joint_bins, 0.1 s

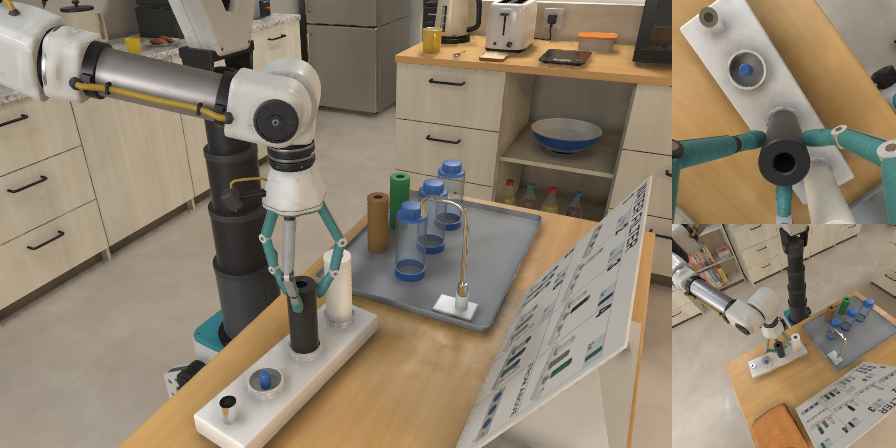R joints 59 67 -78 98 -105 76 96, 452 -346 140, 0 0 -100, -42 91 0, 38, tips 0 -25 199, 22 13 199, -22 13 199. Torso joints 486. Base. Camera 864 -853 609, -50 72 -48, 83 55 -3

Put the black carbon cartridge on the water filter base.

128 128 128 128 128 128 128 53 128 126 129 131 130 129 125 130 129 128 128 128 128
